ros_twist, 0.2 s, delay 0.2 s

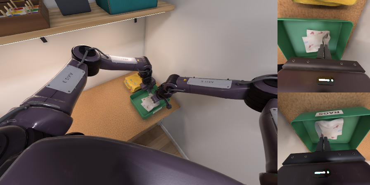R 528 -13 119, 31 17 -94, -71 70 -11, 3. L 584 48 119, 6 -22 -97, 70 -69 20, 2. Base. Camera 128 18 727, 57 15 -81, 26 -97 0

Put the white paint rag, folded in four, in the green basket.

right_twist: {linear: {x: -0.052, y: 0.045, z: -0.067}, angular: {x: -0.04, y: -0.02, z: 0.00}}
right_gripper: {position: 0.006}
left_twist: {linear: {x: -0.049, y: 0.045, z: -0.065}, angular: {x: 0.01, y: 0.08, z: 0.01}}
left_gripper: {position: 0.000}
cmd_vel: {linear: {x: 0.000, y: 0.000}, angular: {z: 0.00}}
